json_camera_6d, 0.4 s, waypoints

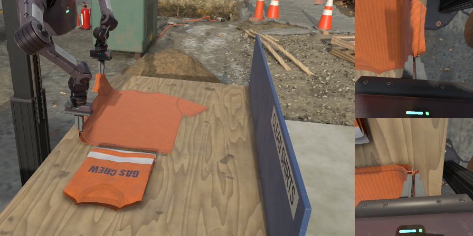R -431 43 1719, -8 90 43, -99 -13 8, 4. L -419 -257 2149, -8 90 42, -99 -12 8, 3. Base. Camera 867, 5 -90 -43
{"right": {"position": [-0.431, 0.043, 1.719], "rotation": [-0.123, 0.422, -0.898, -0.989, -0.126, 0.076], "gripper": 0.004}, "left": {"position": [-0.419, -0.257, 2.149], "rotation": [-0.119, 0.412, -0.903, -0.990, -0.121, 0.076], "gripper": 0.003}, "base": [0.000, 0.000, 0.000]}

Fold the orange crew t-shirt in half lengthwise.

{"right": {"position": [-0.404, 0.042, 1.715], "rotation": [-0.123, 0.423, -0.898, -0.978, -0.205, 0.038], "gripper": 0.000}, "left": {"position": [-0.337, -0.262, 2.136], "rotation": [-0.119, 0.418, -0.900, -0.978, -0.203, 0.035], "gripper": 0.000}, "base": [0.000, 0.000, 0.000]}
